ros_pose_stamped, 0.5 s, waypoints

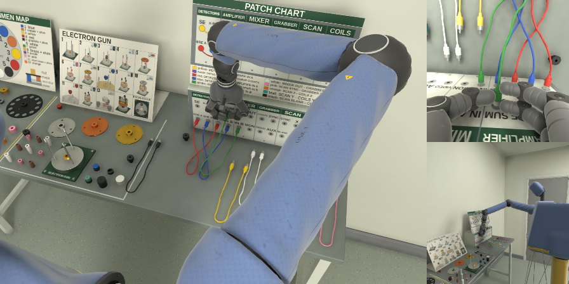R 876 -104 979, 16 0 -99, -1 100 0, 5, tips 0 -15 159, 15 11 160, -15 14 160. Base. Camera 24 -310 1843, 63 19 -75, 29 -96 0
pose: {position: {x: 0.8755, y: -0.1036, z: 0.9790}, orientation: {x: -0.004, y: 0.997, z: -0.001, w: 0.079}}
gripper: {position: 0.0051}
thumb: {thumb_x: 0.0000, thumb_y: -0.0150, thumb_z: 0.1588}
index: {index_x: 0.0152, index_y: 0.0114, index_z: 0.1602}
middle: {middle_x: -0.0152, middle_y: 0.0139, middle_z: 0.1600}
base: {forward: 0.0000, left: 0.0000, turn_left: 0.000}

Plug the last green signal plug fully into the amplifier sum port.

pose: {position: {x: 0.8669, y: -0.1032, z: 0.9797}, orientation: {x: 0.000, y: 0.996, z: 0.009, w: 0.085}}
gripper: {position: 0.0103}
thumb: {thumb_x: 0.0000, thumb_y: -0.0182, thumb_z: 0.1588}
index: {index_x: 0.0152, index_y: 0.0145, index_z: 0.1601}
middle: {middle_x: -0.0152, middle_y: 0.0174, middle_z: 0.1601}
base: {forward: 0.0001, left: 0.0000, turn_left: 0.000}
